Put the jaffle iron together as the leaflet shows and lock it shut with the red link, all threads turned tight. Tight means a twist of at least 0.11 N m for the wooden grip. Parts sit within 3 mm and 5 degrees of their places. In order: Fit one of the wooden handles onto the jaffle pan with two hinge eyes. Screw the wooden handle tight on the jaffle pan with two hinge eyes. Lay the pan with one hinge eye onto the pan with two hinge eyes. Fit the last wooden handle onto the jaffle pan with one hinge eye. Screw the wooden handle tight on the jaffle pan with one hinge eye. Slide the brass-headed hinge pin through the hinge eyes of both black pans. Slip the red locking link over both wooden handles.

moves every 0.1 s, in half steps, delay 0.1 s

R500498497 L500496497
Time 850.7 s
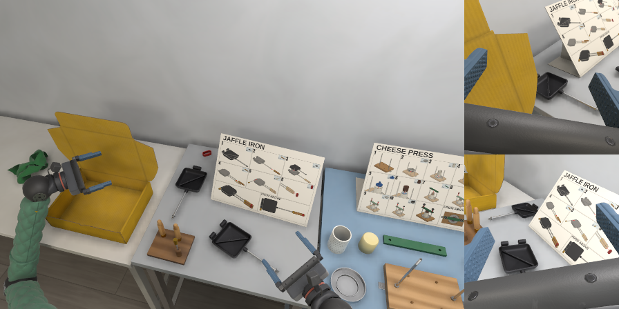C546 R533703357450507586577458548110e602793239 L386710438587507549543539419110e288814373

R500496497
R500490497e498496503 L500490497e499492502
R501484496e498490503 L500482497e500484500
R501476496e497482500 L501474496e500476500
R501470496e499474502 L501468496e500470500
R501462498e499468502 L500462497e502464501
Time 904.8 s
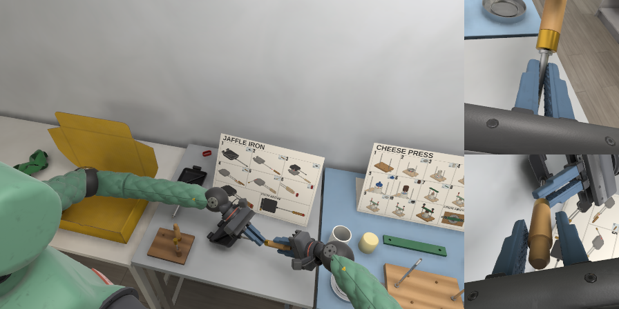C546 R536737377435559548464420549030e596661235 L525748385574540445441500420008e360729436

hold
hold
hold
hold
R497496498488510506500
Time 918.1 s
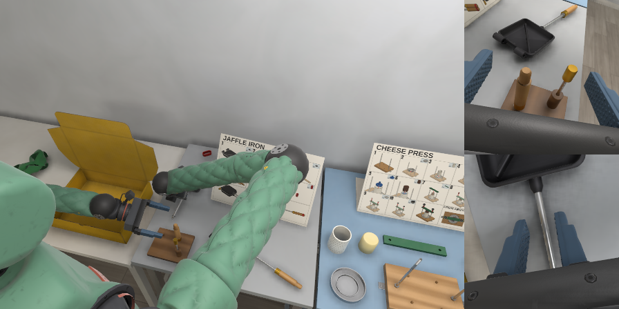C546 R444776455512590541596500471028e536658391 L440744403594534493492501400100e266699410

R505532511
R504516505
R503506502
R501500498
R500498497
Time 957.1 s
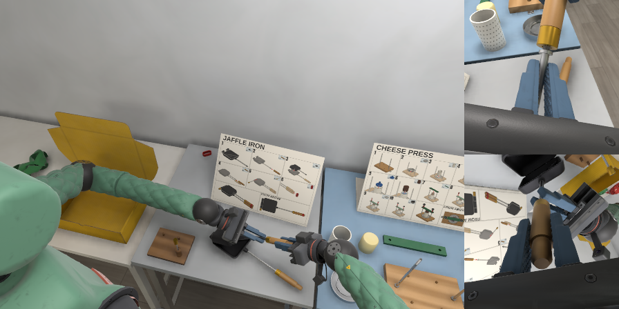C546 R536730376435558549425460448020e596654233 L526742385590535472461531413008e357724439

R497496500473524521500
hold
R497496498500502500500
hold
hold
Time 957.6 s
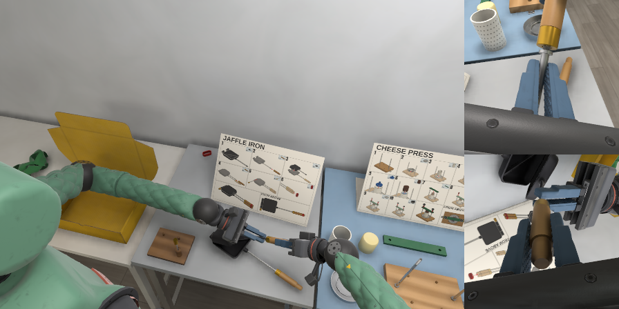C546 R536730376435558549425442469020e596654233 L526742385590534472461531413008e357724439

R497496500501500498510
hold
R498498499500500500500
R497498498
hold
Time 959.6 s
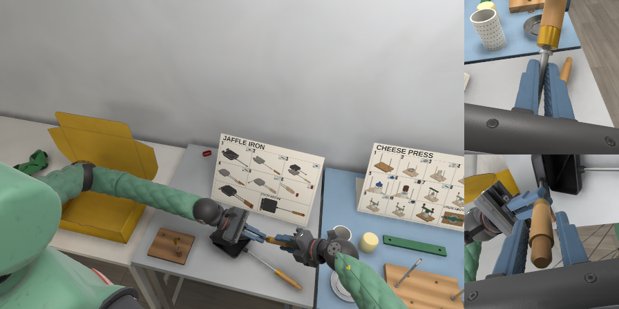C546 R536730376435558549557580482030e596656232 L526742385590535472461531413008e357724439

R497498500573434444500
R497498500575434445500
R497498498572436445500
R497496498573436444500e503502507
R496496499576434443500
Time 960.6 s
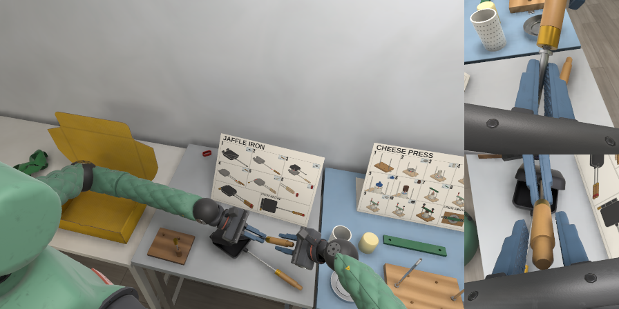C546 R536730376435558550518449584030e595658231 L526742385590535472461531413008e357724439

R497498500572436445500
R497496498566442451500
R497496498538466470500
hold
hold
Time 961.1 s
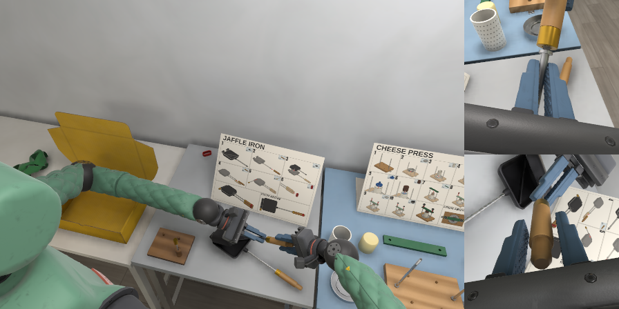C546 R536730376435558550462419545030e595658231 L526742385590535472461531413008e357724439

R496498499500500500470
hold
R498496499
R498496499
R498496499499502502500
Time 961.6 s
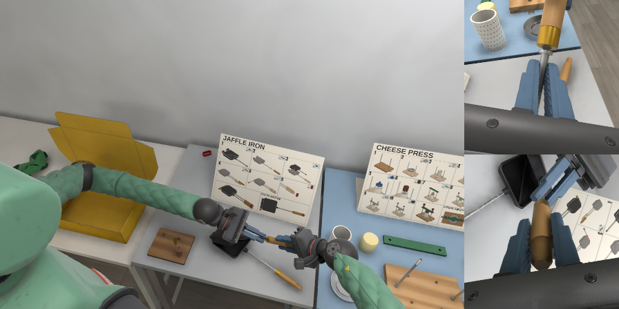C546 R536730376435558549462419545020e595658231 L526742385590534472461531413008e357724439

R497496498479520517500
R497496498450544536500
R498496499433560551500e504500512
R498496499428564555500
R498496499427566556500
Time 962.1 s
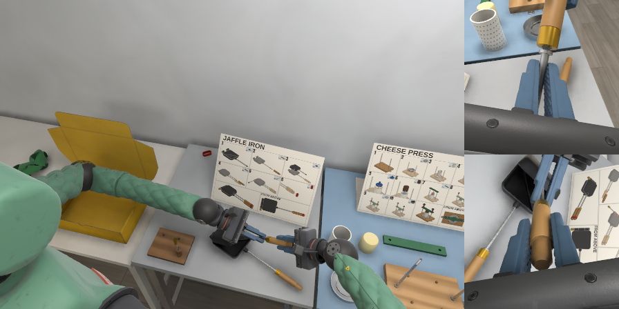C546 R536730376435558549502436577020e595658231 L526742385590535472461531413008e357724439

R497496498427566556500
R497496498427566556500
R498496499425566555500
R498496499425566555500 L498494499
R498496499427566556500
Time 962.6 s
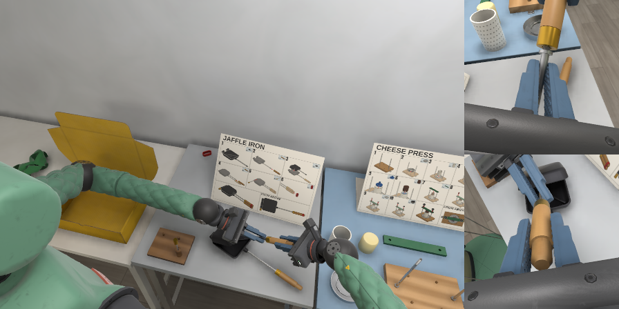C546 R536730376435558549566510575020e596657232 L526742385590535472461531413008e357724439

R497496498427566556500
R497496498427566556500e504498512
R497496498428564555500
R497496498426566553500
R497496498425566555500
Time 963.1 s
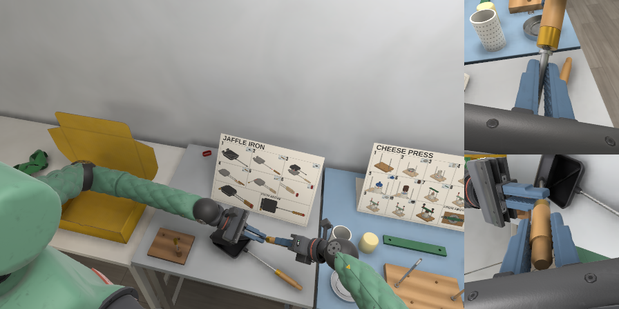C546 R536730376435558549563577493020e596656232 L526741385590534472461531413008e357724440

R497496498425566555500
R497496498428564555500
R497496498427566556500
R498496499425566555500
R498496499427566556500
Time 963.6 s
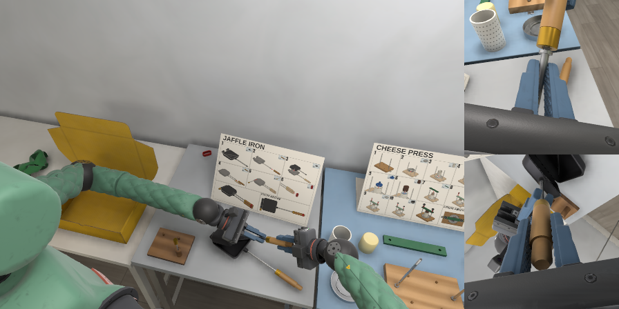C546 R536730376435558549497563422020e596656232 L526741385590534472461531413008e357724440

R497496498427566556500
R497496498425566555500e505496511
R496496499428564555500
R497496500428564555500
R497496498425566555500
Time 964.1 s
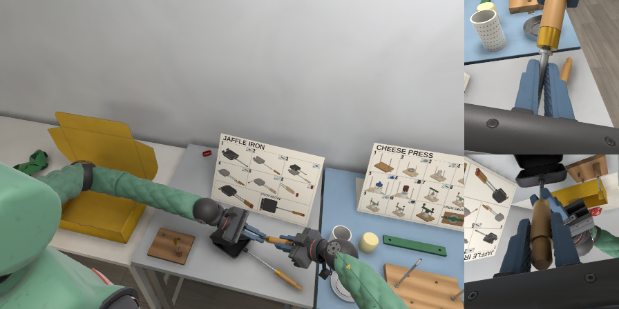C546 R536730376435557550438497422020e596654233 L526741385590534472461531413008e357724439

R497496498425566555500
R497496498438556547500
R498496499464532526500
hold
hold
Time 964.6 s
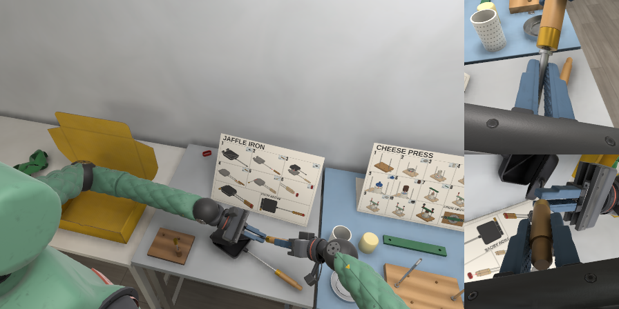C546 R536730376435558549425442469020e596654233 L526741385590534472461531413008e357724439

R497496498500500500510
hold
hold
hold
R498496499504498498500
R497498500525478481500
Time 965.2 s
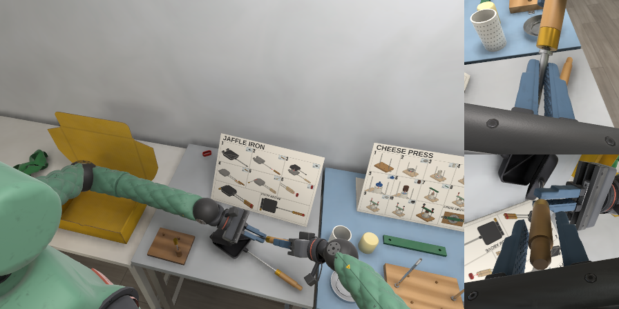C546 R536730376435558550425442469030e596654233 L526741385590535472461531413008e357724439

R497498500552454461500
R496496499568440448500
R497496498572436445500
R497496498573434444500e503504509
R497498498576434443500
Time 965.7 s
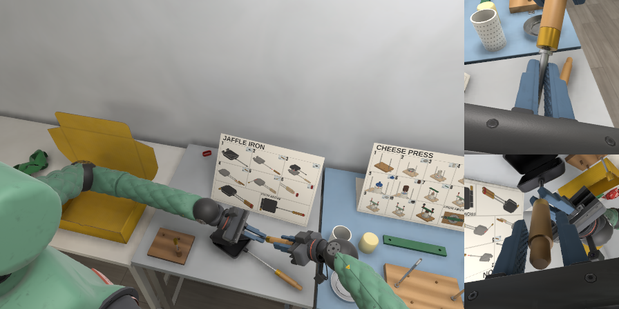C546 R536730376435557549439499421030e596655233 L526741385590535472461531413008e357724439

R497496500575436445500
R497498498573434444500
R497496500573436444500
R496498499576434443500
R497496498573436444500
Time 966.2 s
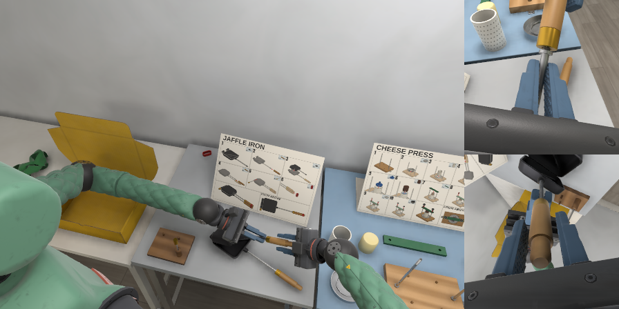C546 R536730376435557550506569428030e596656232 L526741385590535472461531413008e357724439

R497496498573436444500
R498496499573436444500e502506511
R497498500573434444500
R497496500573434444500
R497498498572436445500
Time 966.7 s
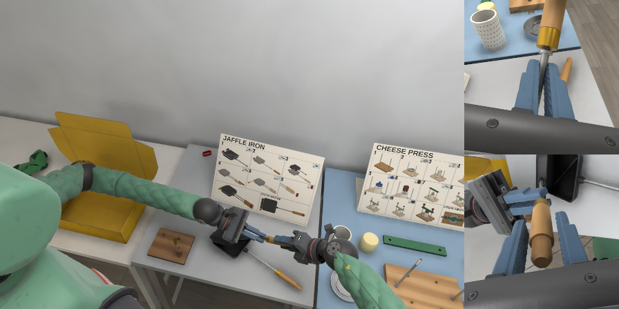C546 R536730376435558549568573503030e596656232 L526741385590535472461531413008e357724439

R497496498575434445500
R497496498576434443500
R497496500573436444500
R497498500573436444500e503506509
R497498500573434444500
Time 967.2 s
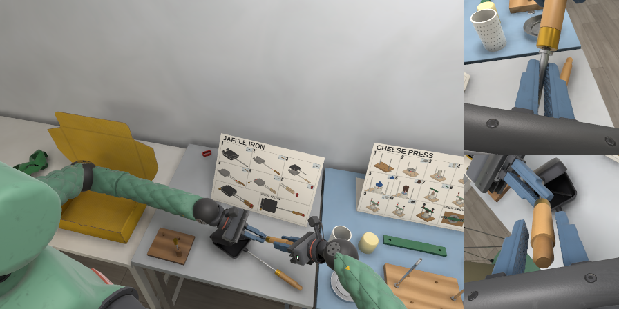C546 R536730376435558550565508575030e596657232 L526741385590535472461531413008e357724439

R498496499573434444500
R497498498573434444500
R497496498573434444500
R497498498573434444500
R497496500575434445500
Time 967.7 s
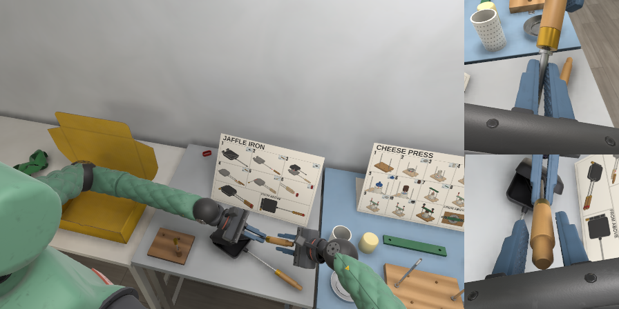C546 R536730376435558549508441580030e595658231 L526741385590535472461531413008e357724439

R496498499560446456500
R497496498532472476500
hold
R498496499501500498500
hold
